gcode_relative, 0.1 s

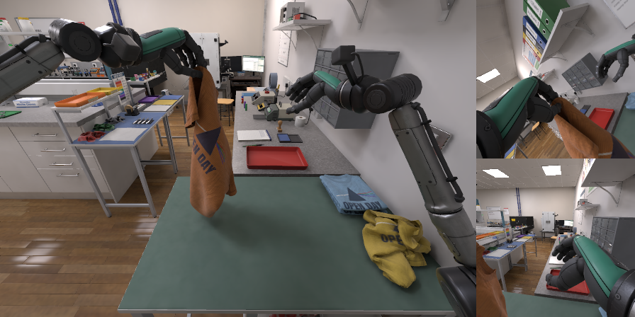R 604 -139 1317, 49 61 -62, 85 -19 49, 41, tips 14 18 124, 21 75 125, 4 74 126, -12 75 122, -28 77 109. L 587 92 1388, 54 -46 -71, -51 49 -71, 0, tips 17 -46 121, 20 -60 126, 4 -57 125, -12 -53 121, -28 -55 109. Base. Head 0 30. Camera 101 0 1451, 85 0 -52, 0 -100 0

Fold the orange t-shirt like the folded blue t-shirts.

T1 G91 G1 X-2.6 Y0.7 Z-4.6 A3.2 B1.3 C0.2 S40.5
T2 G91 G1 X-4.1 Y-2.5 Z1.8 A0.0 B0.0 C-1.5 S0.0
